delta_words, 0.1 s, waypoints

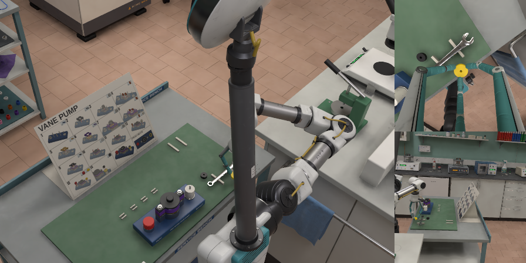R 201 1322 1077, 0 100 0, 93 0 -38, 31, tips 0 -19 199, 20 11 199, -21 12 199. Camera 1375, 3 72 70, 100 -5 0

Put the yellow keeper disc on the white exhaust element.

R left 19 up 20 near 10 close 14t500507498i494497498m510493497
